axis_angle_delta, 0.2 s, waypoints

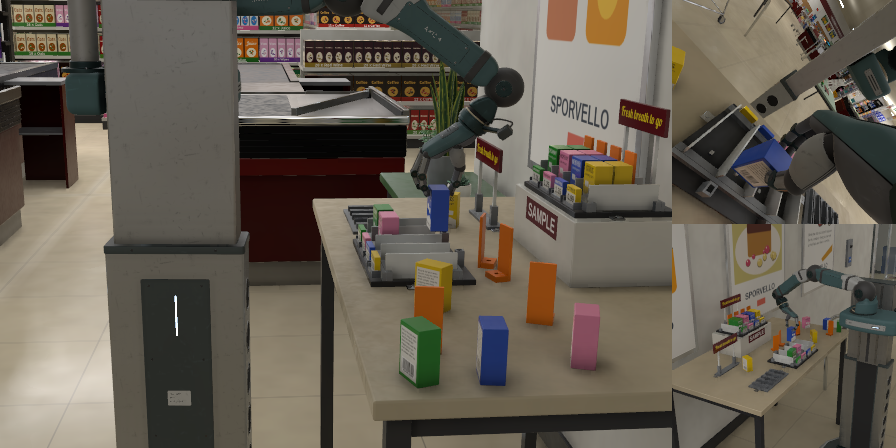R -60 -515 1008, 19 2 -98, -2 100 2, 32, tips 15 22 124, 21 69 125, 4 70 125. Base. Camera -1734 -284 1348, 97 -2 -24, -1 -100 1

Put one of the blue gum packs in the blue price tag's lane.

position: 0.1 0.0 0.1; rotation: 0.03 0.95 0.32 0.1; gripper: 1.7; thumb: 0.1 0.9 -0.2; index: 0.0 -0.6 -0.1; middle: 0.0 -0.3 -0.1
base: -2.9 0.0 1.1
